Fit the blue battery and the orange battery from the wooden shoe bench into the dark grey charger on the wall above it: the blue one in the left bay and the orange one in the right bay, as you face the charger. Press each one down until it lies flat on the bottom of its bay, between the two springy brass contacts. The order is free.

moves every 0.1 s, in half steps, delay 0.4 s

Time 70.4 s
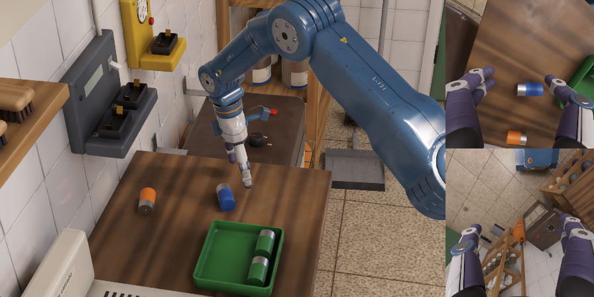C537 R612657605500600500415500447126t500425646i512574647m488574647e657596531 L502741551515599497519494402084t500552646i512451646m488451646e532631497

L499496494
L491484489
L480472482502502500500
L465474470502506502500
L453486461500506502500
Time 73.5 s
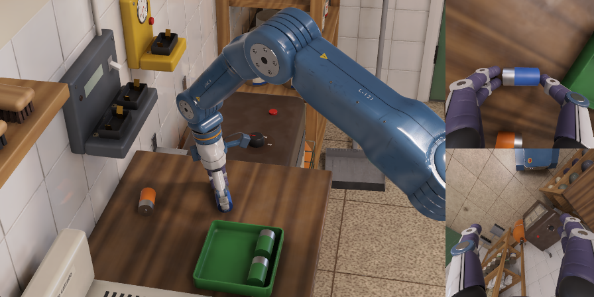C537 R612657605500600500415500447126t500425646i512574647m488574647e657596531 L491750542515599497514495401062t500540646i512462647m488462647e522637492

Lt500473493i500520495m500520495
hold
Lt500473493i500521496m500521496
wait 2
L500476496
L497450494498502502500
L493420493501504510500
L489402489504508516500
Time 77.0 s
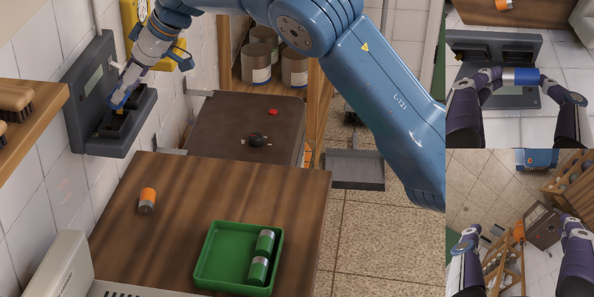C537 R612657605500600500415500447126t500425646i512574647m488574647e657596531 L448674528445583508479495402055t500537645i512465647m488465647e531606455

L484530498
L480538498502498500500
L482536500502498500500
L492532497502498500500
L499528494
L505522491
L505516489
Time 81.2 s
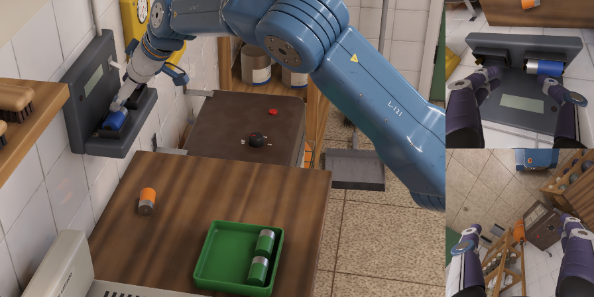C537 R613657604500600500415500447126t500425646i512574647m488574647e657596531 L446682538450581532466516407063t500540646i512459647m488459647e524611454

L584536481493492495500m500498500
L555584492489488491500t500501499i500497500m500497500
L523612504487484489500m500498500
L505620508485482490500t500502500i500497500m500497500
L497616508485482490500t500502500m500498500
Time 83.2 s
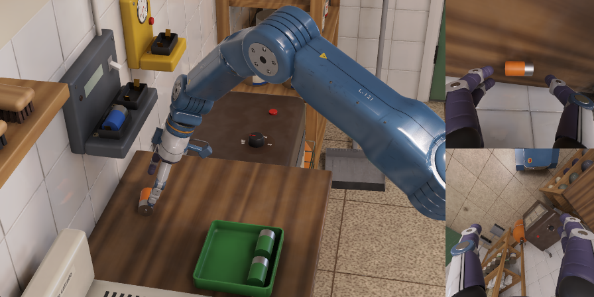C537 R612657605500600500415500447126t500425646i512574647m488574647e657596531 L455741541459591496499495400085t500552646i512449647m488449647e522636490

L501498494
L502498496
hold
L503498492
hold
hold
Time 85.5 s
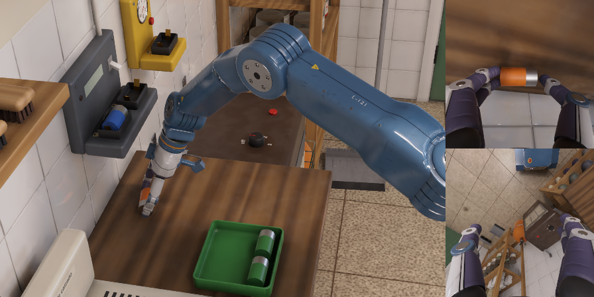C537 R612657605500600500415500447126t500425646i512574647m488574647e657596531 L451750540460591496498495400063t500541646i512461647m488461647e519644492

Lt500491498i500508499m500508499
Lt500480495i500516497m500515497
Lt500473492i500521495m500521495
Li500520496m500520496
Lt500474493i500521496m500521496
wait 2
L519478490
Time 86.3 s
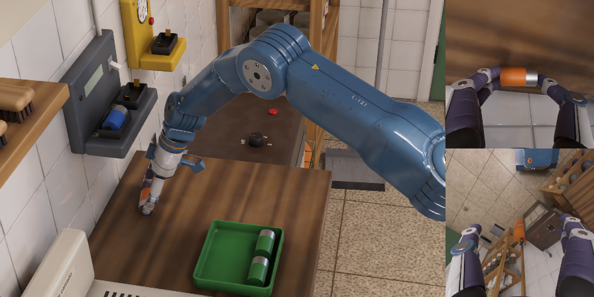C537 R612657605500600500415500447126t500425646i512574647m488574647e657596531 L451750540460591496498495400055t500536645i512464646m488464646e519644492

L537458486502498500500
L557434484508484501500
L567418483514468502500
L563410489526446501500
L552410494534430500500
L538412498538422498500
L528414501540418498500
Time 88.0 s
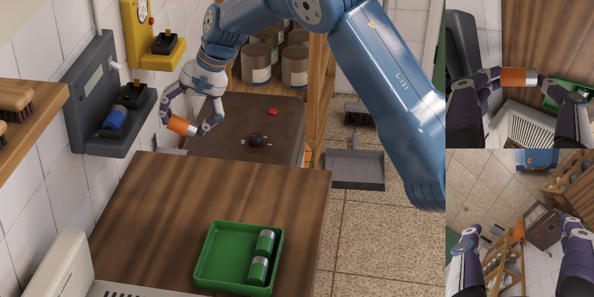C537 R612657605500600500415500447126t500425646i512574647m488574647e657596531 L474702542462592505592539491055t500536645i512464647m488464647e538607475

L468434516535422490500
L444446518535422490500
L427468516531430491500
L421484513527442491500
L431496510515464494500
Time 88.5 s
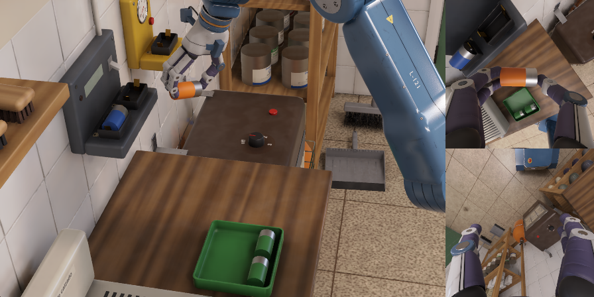C537 R612657605500600500415500447126t500425646i512574647m488574647e657596531 L476682546463593510572522565055t500536645i512464647m488464647e544602471

L444498506506484499500
L460498502502494502500
L475500497
L491500493
hold
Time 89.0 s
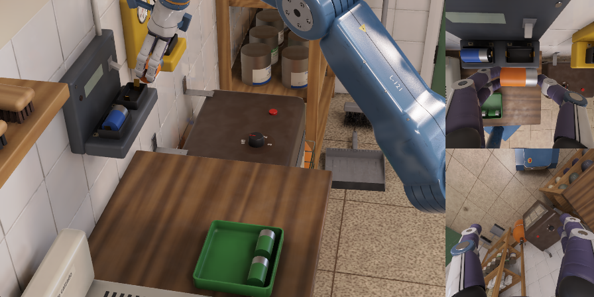C537 R612657605500600500415500447126t500425646i512574647m488574647e657596531 L458674551466593513526497596055t500536645i512464647m488464647e533612477

hold
L505498491
hold
hold
hold
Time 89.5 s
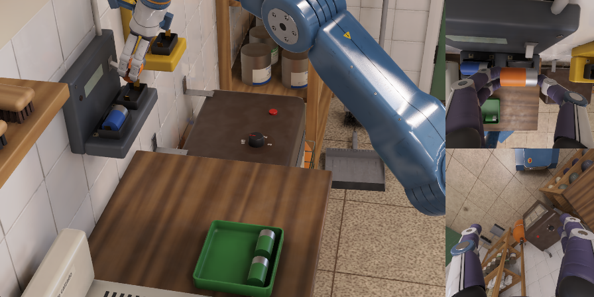C537 R612657605500600500415500447126t500425646i512574647m488574647e657596531 L451674553465593513524496597055t500536645i512464647m488464647e529618481

hold
L509500487
hold
hold
hold
L499520492
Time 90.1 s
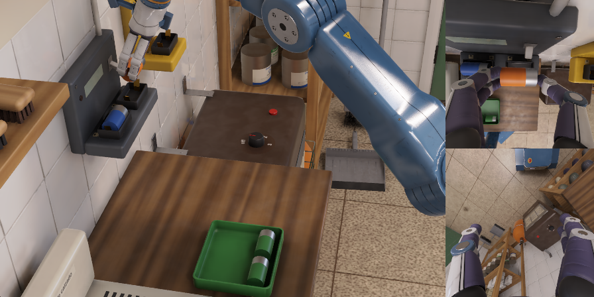C537 R612657605500600500415500447126t500425646i512574647m488574647e657596531 L451674553465593513524496597055t500536645i512464647m488464647e529618482

L494540497498500500500
L494546497498502500500
L496542496
L499538494
L503528492
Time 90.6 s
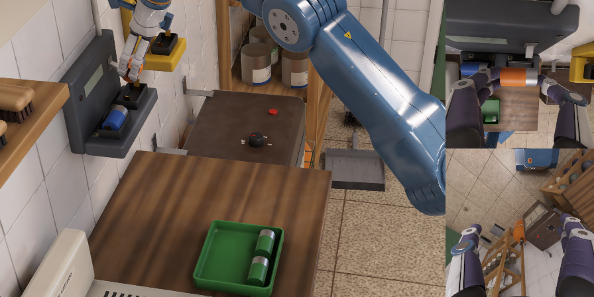C537 R612657605500600500415500447126t500425646i512574647m488574647e657596531 L451676553465593513524496597055t500536645i512464647m488464647e529618482

L505524487
L505524487
L503518490
L503510490t500480496i500516497m500516497
Lt500493499i500506499m500506499
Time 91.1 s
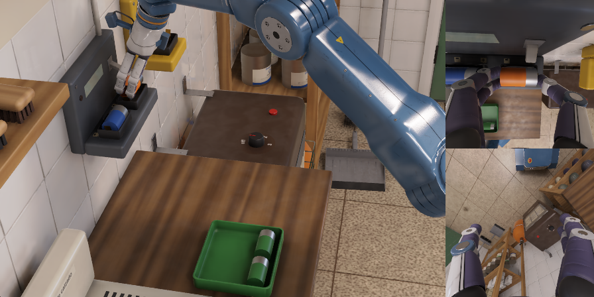C537 R612657605500600500415500447126t500425646i512574647m488574647e657595531 L448685555465593513525496597055t500536645i512464646m488464647e527622484

Lt500501500i500499500m500499500
Lt500503500i500497500m500497500
Lt500504500i500496500m500496500
hold
Lt500502500m500497500
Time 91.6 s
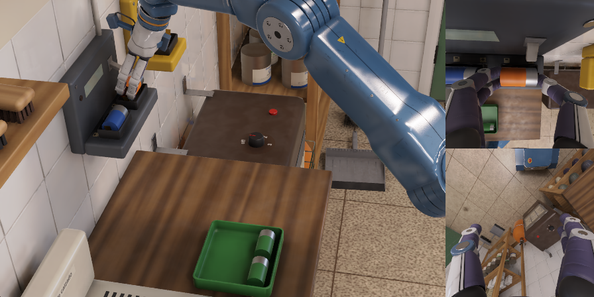C537 R612657605500600500415500447126t500425646i512574647m488574647e657596531 L449686555464592513525496597056t500537645i512464646m488464647e527622484

Lm500498500
L507498489t500501500
L507488489496498500500
L509474487492496503500
L510470479487492505500
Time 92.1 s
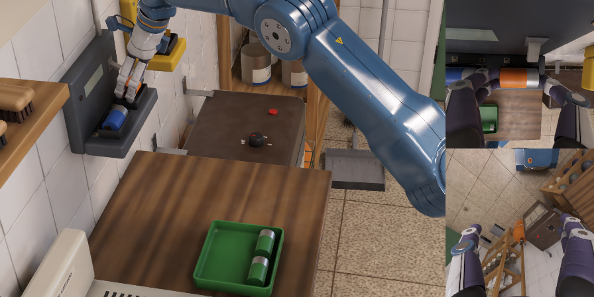C537 R612657605500600500415500447126t500425646i512574647m488574647e657596531 L448687554465593513525496597064t500541645i512460646m488460646e527622484

L509472469483490510500
L507484455479490512500
L504492447477488513500
L503500451479490510500
L502504462485492508500
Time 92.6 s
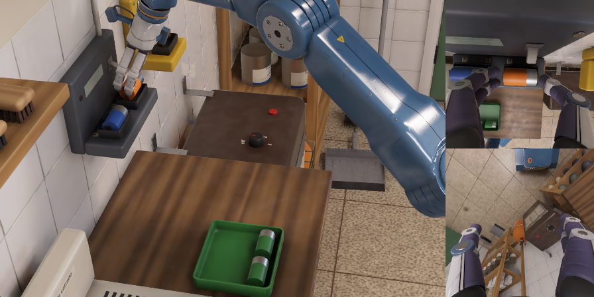C537 R612657605500600500415500447126t500425646i512574647m488574647e657596531 L448681554462592508523501597066t500542645i512460646m488459646e528622485

L503516475490494505500
L504526485
L505532489
L503542488498500498500
L501550488t500503501
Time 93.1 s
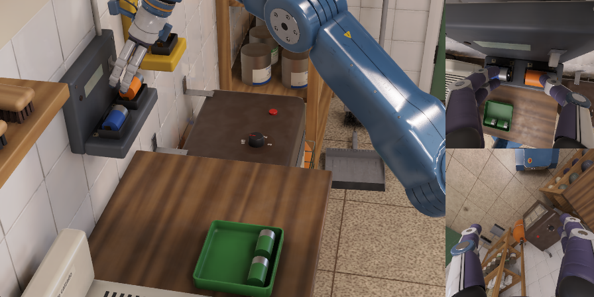C537 R612657605500600500415500447126t500425646i512574647m488574647e657596531 L447677545453588490513518597066t500542645i512459646m488459646e530620485

L497552490
L499554490t500507502
L501560490t500509502
L501560488t500511503
Lt500512503
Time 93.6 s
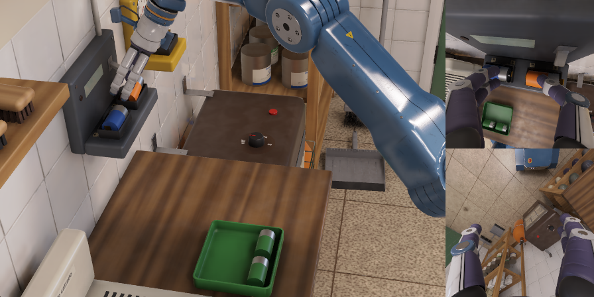C537 R613657604500600500415500447126t500425646i512574647m488574647e657595531 L446681544451587490512518598061t500537644i512459646m488459646e530620485

hold
Lt500511502
Lt500512502
L500546486t500512502
L500522486t500513502
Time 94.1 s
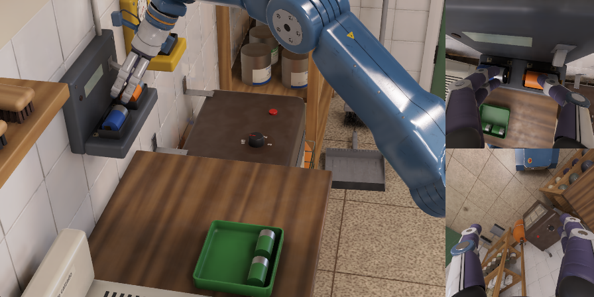C537 R613657604500600500415500447126t500425646i512574647m488574647e657596531 L446683545450586493512515598062t500538645i512459646m488459646e529621485

L504496485t500517501i500496500m500496500
L522482483t500514499
L552476480i500493500m500493500
L585474471t500498499
L603478467t500498499i500492500m500493500
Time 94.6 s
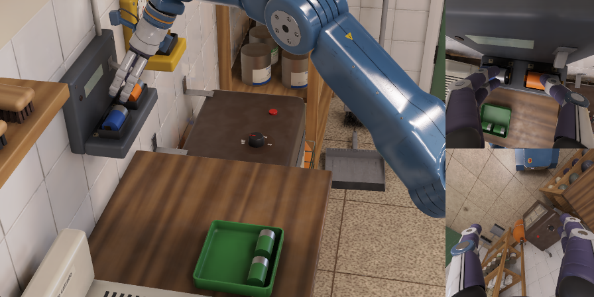C537 R612657604500600500415500447126t500425646i512574647m488574647e657596531 L446682545451587491512516598070t500546647i512459646m488459646e529621485

L601482471500500502500t500498500
L588488476t500501500i500494500m500494500
L576490482t500504500i500494500m500494500
L565490483t500503500
L549490485
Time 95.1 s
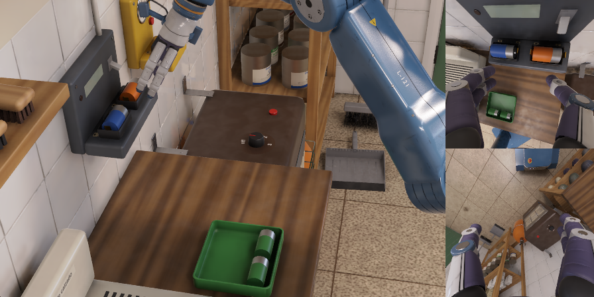C537 R612656604500600500415500447126t500425646i512574647m488574647e657596531 L463677540451587488512520597086t500554645i512451646m488450647e539609479

L533492486i500499500m500499500
L517496492
L506500495
hold
hold
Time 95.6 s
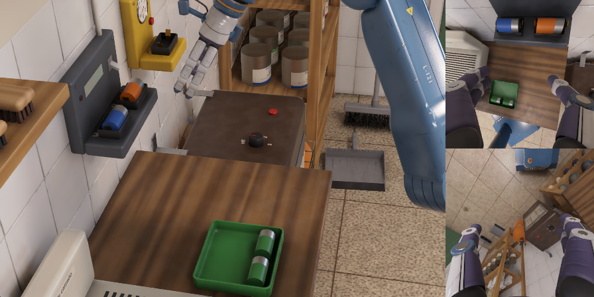C537 R612657605500600500415500447126t500425646i512574647m488574647e657596531 L480675537451586488512520597096t500557646i512444647m488444647e552599473

hold
hold
hold
hold
hold
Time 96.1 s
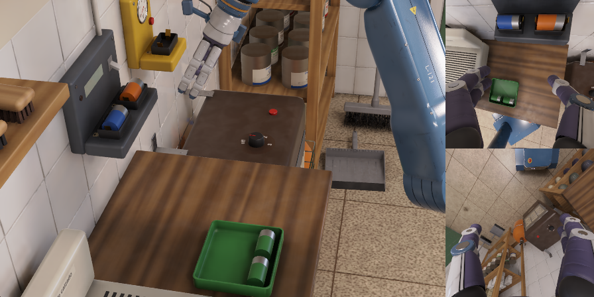C537 R612657605500600500415500447126t500425646i512574647m488574647e657596531 L481675536452587488512520597096t500557646i512444647m488444647e554598473

hold
hold
hold
hold
hold
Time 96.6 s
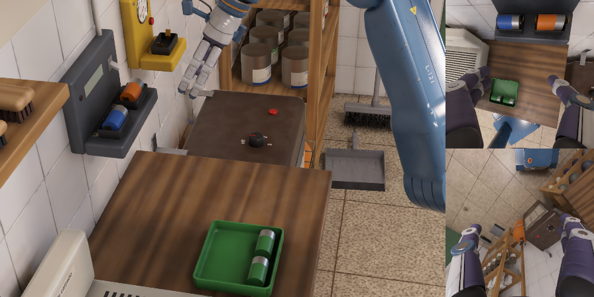C537 R612657605500600500415500447126t500425646i512574647m488574647e657596531 L481675536452587488512520597096t500557646i512444647m488444647e553598473

hold
hold
hold
hold
hold
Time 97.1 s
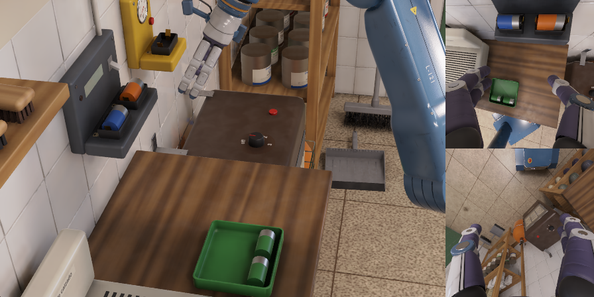C537 R612657605500600500415500447126t500425646i512574647m488574647e657596531 L481675536452587488512520597096t500557646i512444647m488444647e553598473

done
